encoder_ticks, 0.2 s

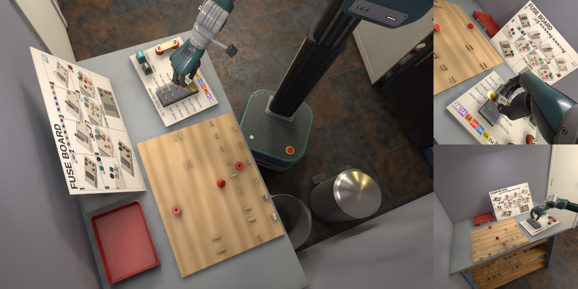R joints -39 27 36 128 28 -64 23, 304 -425 105, 3 -1 -100, 88 -47 3, 18, tips 16 30 125, 24 63 125, 7 62 126, -10 42 56, -22 42 51. Torso joints 872. Base. Camera 796 -244 1045, -32 -2 -95, -31 95 8
1605,2357,2453,3507,2364,1316,2305,18,16,30,125,24,63,125,7,62,126,-10,42,56,-22,42,51,872,0,0,2048

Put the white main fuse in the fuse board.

1534,2313,2533,3510,2391,1344,2295,3,17,48,119,23,54,123,6,53,121,-10,43,56,-22,42,50,872,0,0,2048
